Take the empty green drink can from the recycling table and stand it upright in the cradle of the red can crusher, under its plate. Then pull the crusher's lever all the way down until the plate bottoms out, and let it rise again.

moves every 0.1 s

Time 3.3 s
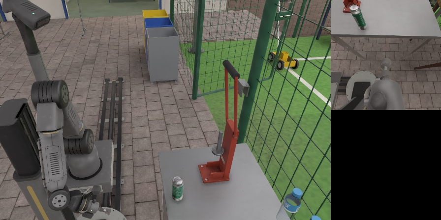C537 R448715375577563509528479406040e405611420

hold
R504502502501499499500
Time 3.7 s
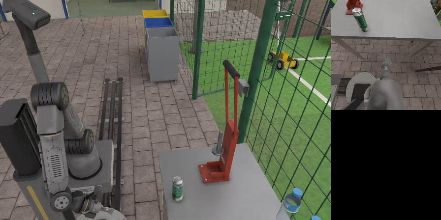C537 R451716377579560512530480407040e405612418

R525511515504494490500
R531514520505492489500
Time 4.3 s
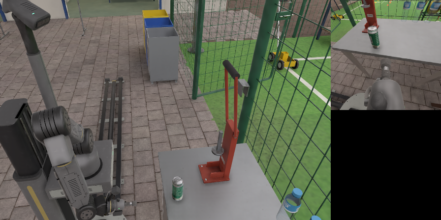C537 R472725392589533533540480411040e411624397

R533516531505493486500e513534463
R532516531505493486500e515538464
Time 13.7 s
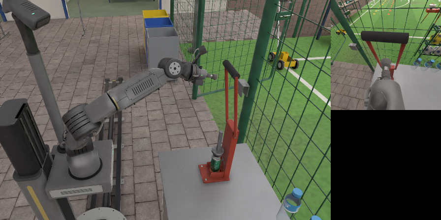C537 R551612456589536527535482408040e434625405

R512456512495514505500
R509466507496509503500
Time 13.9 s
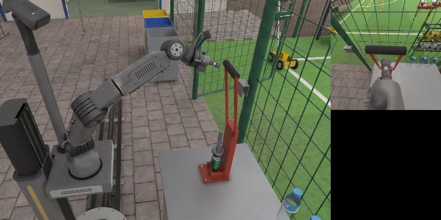C537 R553602459590541516526480406040e439622416

R505478503498504501500
R502490499
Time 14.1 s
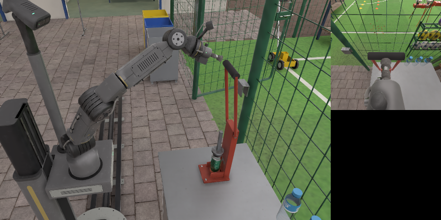C537 R554597459590543512523479405040e443622421

hold
hold
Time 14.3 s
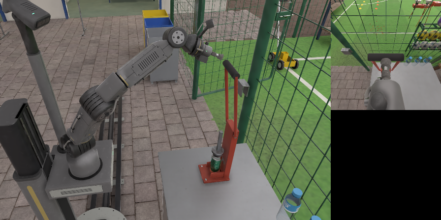C537 R554596459590542512523479405040e443621422

hold
R511503501
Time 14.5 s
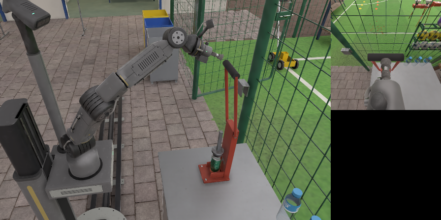C537 R555596459590542512523478405040e443621421

R522507503500501500500
R534513505
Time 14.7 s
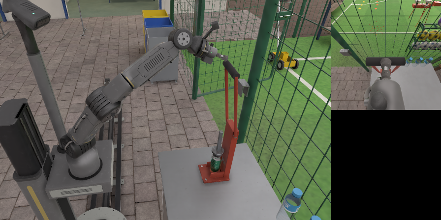C537 R561598460590542511522479405040e447623424

R538517505
R534518505
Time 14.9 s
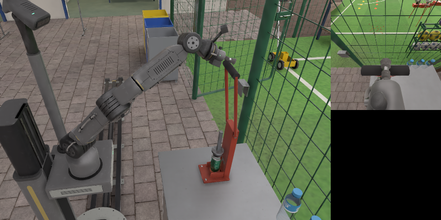C537 R569602461590543511522479405040e455627428

R525517504
R513515502
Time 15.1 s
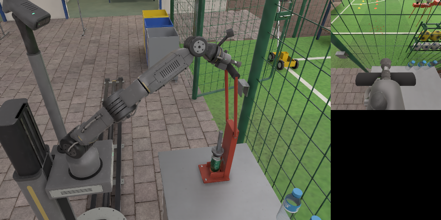C537 R574606462590543511522479405040e459631431

R504515500500500500500
R493511499500500504500
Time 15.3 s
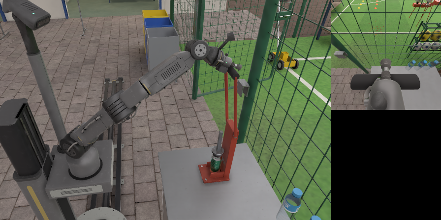C537 R574609462589543511522479405040e459631429

R484509498499500508500
R472514496498500512500
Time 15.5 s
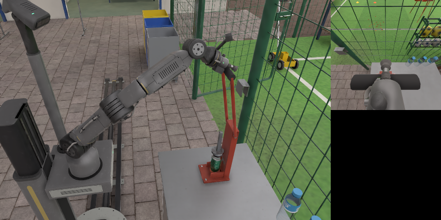C537 R569610461586550511524480405040e458630428

R461520495498500515500
R455524494498500515500
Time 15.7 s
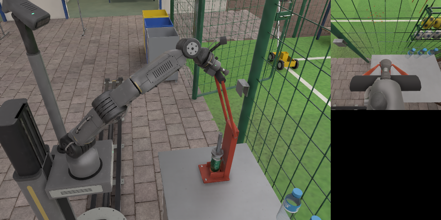C537 R560615460580559510526481405040e452627424

R454527494498500514500
R453530494498500513500
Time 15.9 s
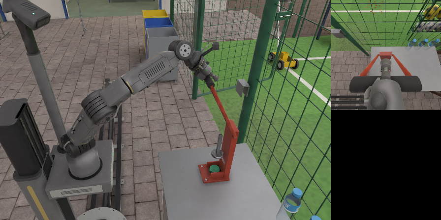C537 R550621459574567509528482406040e445624419

R454532494498499511500
R458534494499499509500
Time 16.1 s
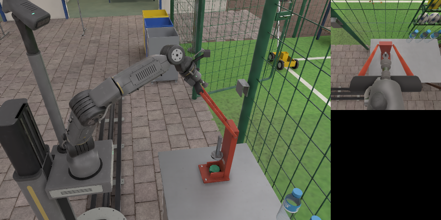C537 R540628457569572509530483406040e436621414

R461537494499500507500
R463540495500500505500
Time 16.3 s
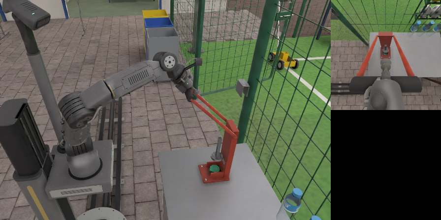C537 R532636456565575508530484406040e429620410

R466542495500500503500
R470545495
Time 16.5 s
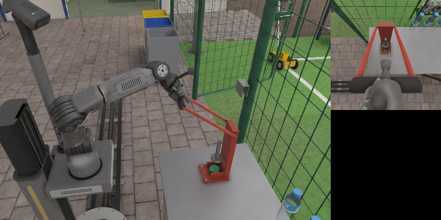C537 R524646455564576508530485406040e422620405

R473547496
R476549497500500501500
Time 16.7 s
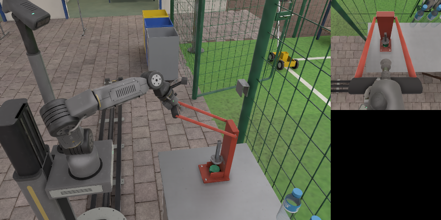C537 R519656454564576508530485406040e417622401

R480551498500500502500
R485553498500500504500
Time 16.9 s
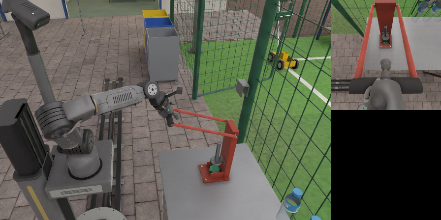C537 R514667454563578508530485406040e413623399

R489555499499499505500
R494555499499499505500e505496507
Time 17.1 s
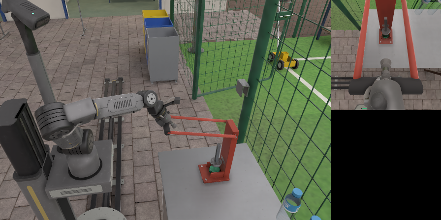C537 R511679454560580508532486406040e413623398

R497555499499500506500
R501556500499500506500
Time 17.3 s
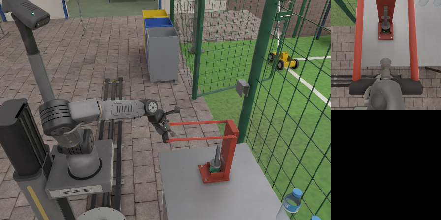C537 R510691454556583507532487406040e415621401

R504555500499500506500
R507552501499500505500
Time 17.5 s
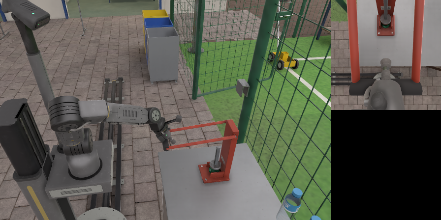C537 R511703454552585507532487406040e421620404

R508547501499500504500
R508535501
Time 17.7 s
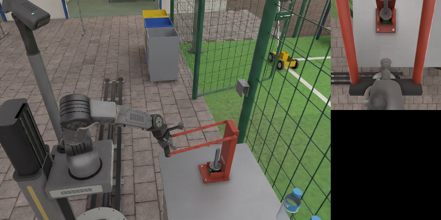C537 R513712454550586506533488406040e428621408

R507522501500500501500
R504511500
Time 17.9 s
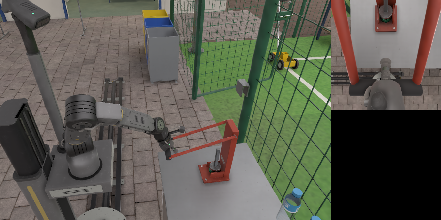C537 R514716454549587507533488406040e432622409

hold
hold
hold
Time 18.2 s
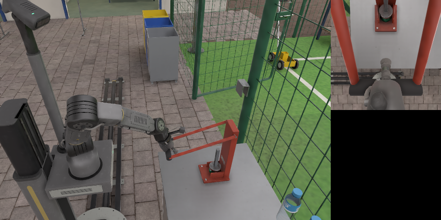C537 R514716454549587506533488406040e433622409

R502501500
R503503500
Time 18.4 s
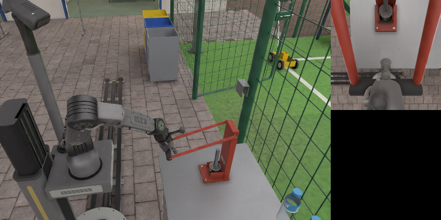C537 R514717454549587506533488406040e433622409

R503505500
R503504500
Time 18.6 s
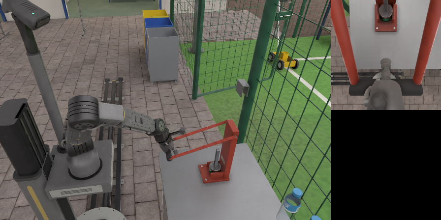C537 R514718454549587506533488406040e434622409

R503503500
R503502500
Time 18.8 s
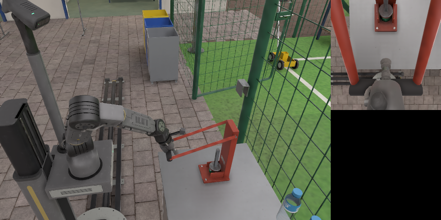C537 R514718454549587506533488406040e434623409

R503503500
R503503500
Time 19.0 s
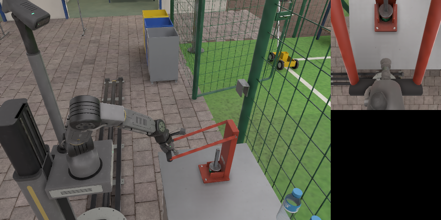C537 R514719454549587506533488406040e435623409

R503503500
R503504500
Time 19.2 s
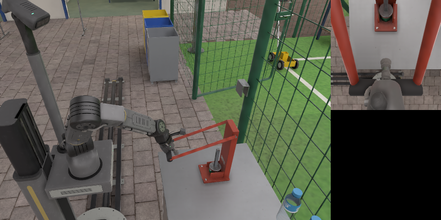C537 R514719454549587506533488406040e435623409

R504505500
R501500500
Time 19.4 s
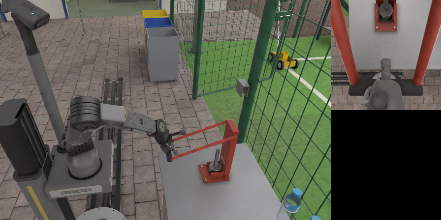C537 R514719454549587506533488406040e435623409

hold
R502500500500500499500
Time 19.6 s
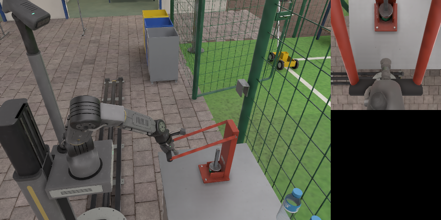C537 R514719454549587506533488406040e435623409

hold
hold
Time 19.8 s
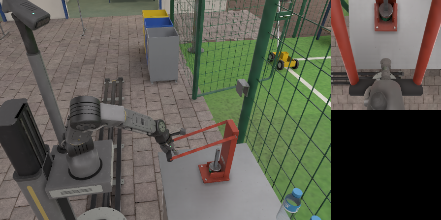C537 R514719454549587506533488406040e435623409

hold
R499490500500500499500
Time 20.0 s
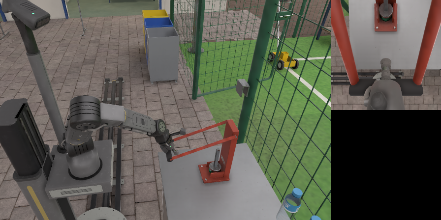C537 R514718454549587506533488406040e435623409

R496478499
R494464499500500497500
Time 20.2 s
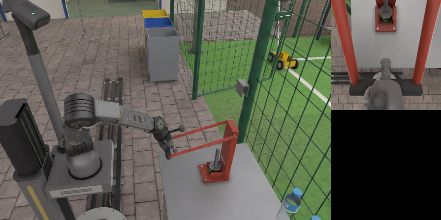C537 R513712454550587506533488406040e431621409

R494454499501500496500e465492493
R496448499501500495500e466498486
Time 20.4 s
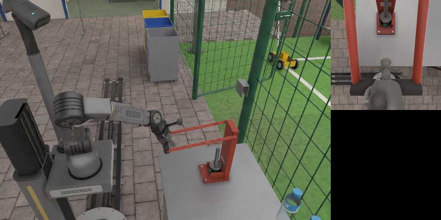C537 R511701454552585507532488406040e423619408

R499447499501500494500
R502446500501500494500
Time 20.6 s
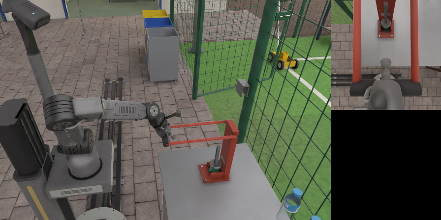C537 R511690454556582507532487406040e416619405

R505445500501500494500
R509445501500500494500
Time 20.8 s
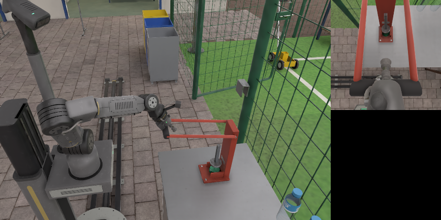C537 R512678454559580508531486406040e413621401

R511446502500500494500
R515447503501500495500e502499502
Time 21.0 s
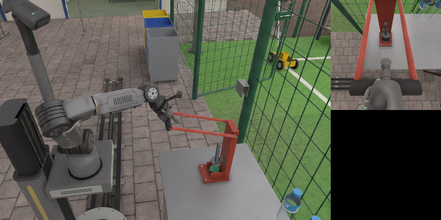C537 R515666454562578508531485406040e413622400

R519448503e509496508
R523449503e516495512
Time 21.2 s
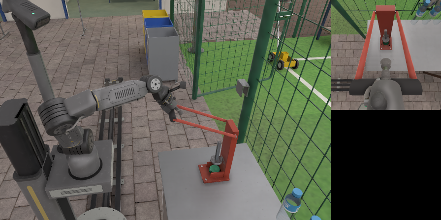C537 R520655455563577508530485406040e415621402

R526451504
R529453505500500498500
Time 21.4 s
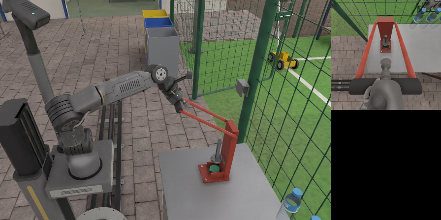C537 R525645455563577508530485406040e420620405

R532456505500500497500
R536458505500500495500
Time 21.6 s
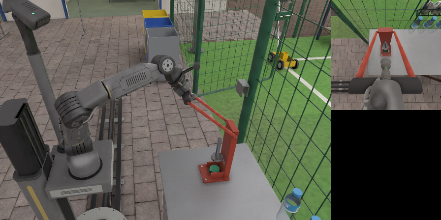C537 R533636456564576508530485406040e426619409

R538460506501500493500
R541463507501500491500
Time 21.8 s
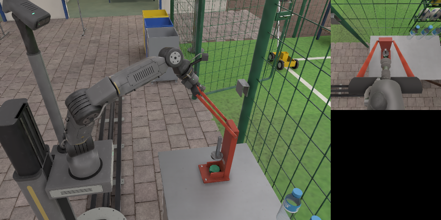C537 R542628457568573509529484406040e433620413

R542466507501500489500
R545469507502499487500
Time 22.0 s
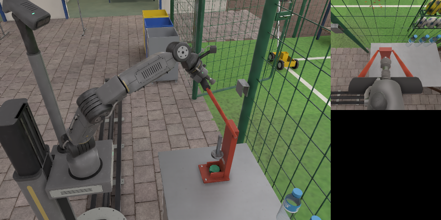C537 R551621459574567509528482406040e441622418

R546471506502499486500
R545475506502500485500
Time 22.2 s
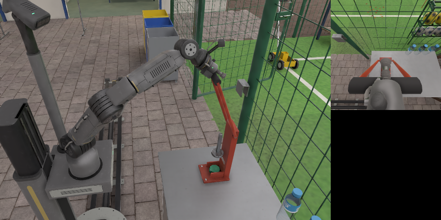C537 R562615460580559510527481406040e449625423

R541480506502500484500
R531485505502500486500
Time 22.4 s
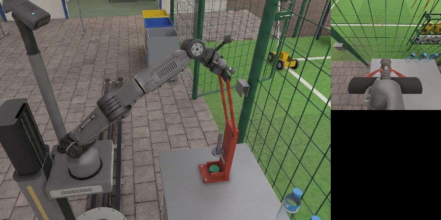C537 R570611461586550511525479405040e455628427

R522489503502500489500
R512489501501500493500
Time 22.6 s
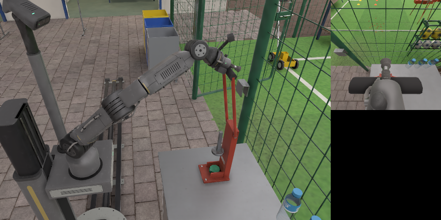C537 R574609462589545512523478405040e458630429

R504487500501500496500
R495485499
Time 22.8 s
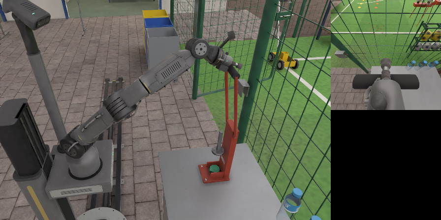C537 R574606462590543512523478405040e460631431

R486483497
R473480495
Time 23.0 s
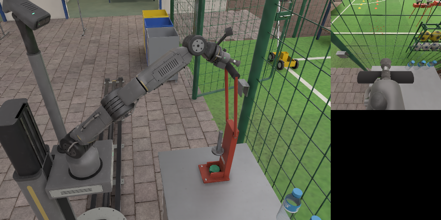C537 R570603461590542512523479405040e458629431

R461479494
R452484493
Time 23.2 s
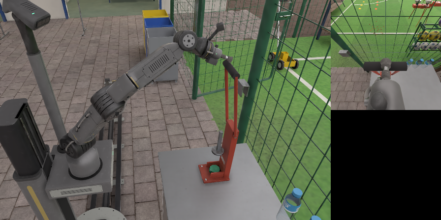C537 R561598460590542512522478405040e451625427

R448491493
R449496493
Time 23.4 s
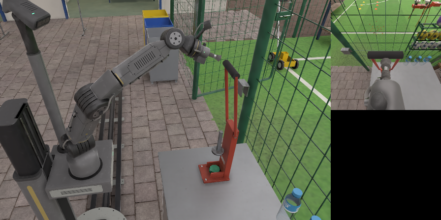C537 R549597459590542512522478405040e439619421

R453498494
R465499496
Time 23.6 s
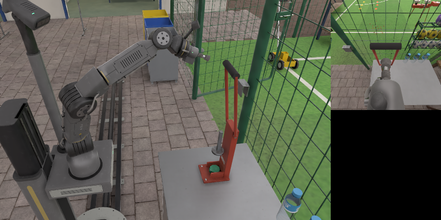C537 R540597457590542511522478405040e428616418

R477499497
R490499498
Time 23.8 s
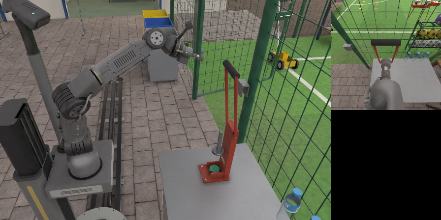C537 R536596457590542512522478405040e422615416

R497500499
hold
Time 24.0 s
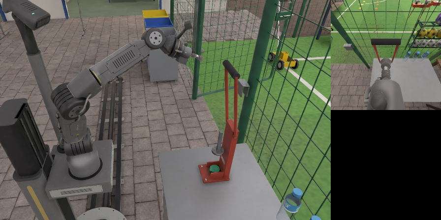C537 R536596457590542512523479405040e422615416

hold
hold
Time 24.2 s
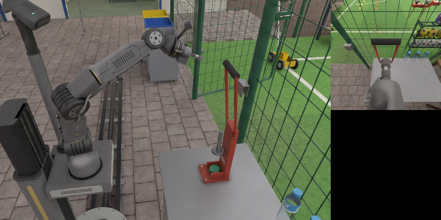C537 R536596457590542512523479405040e422615416

hold
hold
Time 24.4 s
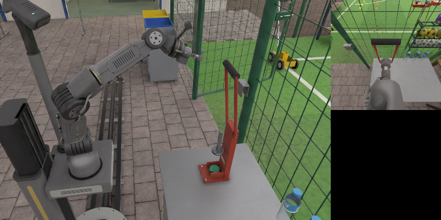C537 R536596457590542512523479405040e422615416

hold
hold
